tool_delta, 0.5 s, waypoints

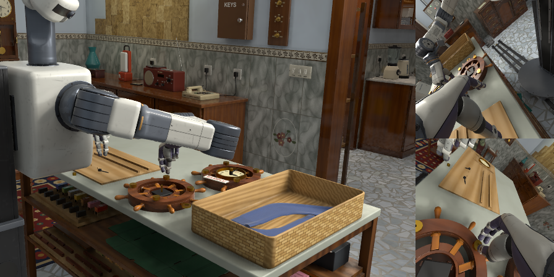R -133 523 1565, 0 100 0, -45 0 90, 7, tips 15 36 125, 24 58 125, 6 58 126, -10 41 66, -21 39 60. L -405 468 1610, 0 100 0, -70 0 71, 96, tips 15 12 123, 24 -101 126, 6 -106 126, -10 -40 66, -22 -39 60. Base. Camera 599, 1 25 97, 100 -3 0

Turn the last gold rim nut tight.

R499500520500499510500t500500500i499500500m500500500r500500500l500500500 L500500501t499500500i500496498m500500500r500500500l500500500 B500500500
